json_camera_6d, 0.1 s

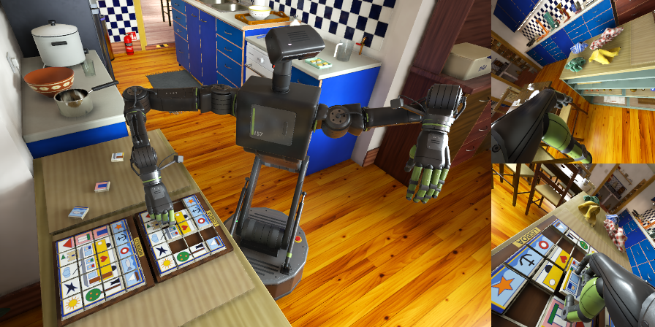R -262 188 988, -5 78 62, 49 56 -67, 27, tips 16 19 107, 16 76 108, 7 45 63, -10 43 56, -22 42 51. L 432 48 775, -4 78 62, 32 -58 75, 96, tips 15 12 123, 21 -106 124, 4 -106 125, -13 -107 122, -28 -104 102. Base. Camera 813, 4 -78 -62
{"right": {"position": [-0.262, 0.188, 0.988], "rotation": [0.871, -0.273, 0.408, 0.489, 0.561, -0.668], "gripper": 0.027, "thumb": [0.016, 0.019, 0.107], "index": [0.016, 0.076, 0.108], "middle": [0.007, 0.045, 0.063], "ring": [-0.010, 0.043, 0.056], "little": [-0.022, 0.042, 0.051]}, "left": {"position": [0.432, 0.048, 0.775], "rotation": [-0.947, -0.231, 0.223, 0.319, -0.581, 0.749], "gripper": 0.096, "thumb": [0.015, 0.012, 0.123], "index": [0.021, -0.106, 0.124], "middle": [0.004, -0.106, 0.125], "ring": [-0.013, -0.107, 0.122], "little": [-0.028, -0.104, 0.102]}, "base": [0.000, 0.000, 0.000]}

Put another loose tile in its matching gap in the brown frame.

{"right": {"position": [-0.263, 0.187, 0.989], "rotation": [0.872, -0.273, 0.407, 0.488, 0.561, -0.669], "gripper": 0.012, "thumb": [0.018, 0.030, 0.103], "index": [0.018, 0.064, 0.104], "middle": [0.007, 0.045, 0.063], "ring": [-0.010, 0.043, 0.056], "little": [-0.022, 0.042, 0.051]}, "left": {"position": [0.432, 0.048, 0.775], "rotation": [-0.947, -0.232, 0.223, 0.319, -0.581, 0.749], "gripper": 0.096, "thumb": [0.015, 0.012, 0.123], "index": [0.021, -0.106, 0.124], "middle": [0.004, -0.106, 0.125], "ring": [-0.013, -0.107, 0.122], "little": [-0.028, -0.104, 0.102]}, "base": [0.000, 0.000, 0.000]}
